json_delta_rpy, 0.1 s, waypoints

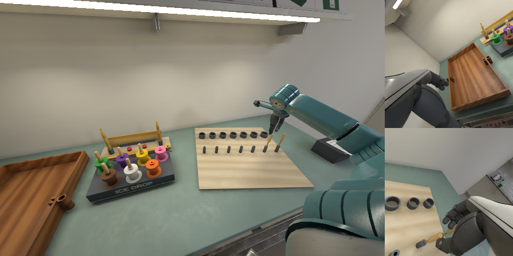R 338 -686 154, 0 0 -100, 4 -100 0, 31, tips 15 24 125, 24 70 126, 6 70 126. L 389 391 315, 0 0 -100, -100 0 0, 96, tips 15 12 123, 21 -106 124, 4 -106 125. Base. Head -38 33. Camera 171 -55 503, 66 -52 -54, -62 -79 0

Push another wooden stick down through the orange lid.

{"right": {"position": {"x": -1.7, "y": -0.1, "z": -23.3}, "grip": 0.17, "thumb": {"thumb_x": 0.1, "thumb_y": 7.4, "thumb_z": 0.0}, "index": {"index_x": 0.0, "index_y": -8.1, "index_z": 0.0}, "middle": {"middle_x": 0.0, "middle_y": -8.1, "middle_z": 0.0}}, "left": {"position": {"x": -0.1, "y": 0.0, "z": 0.0}, "rotation": {"roll": 0.0, "pitch": -0.1, "yaw": 0.0}}, "base": {"forward": 0.0, "left": 0.5, "turn_left": 0.0}, "head": {"pan": 0.2, "tilt": 0.0}}
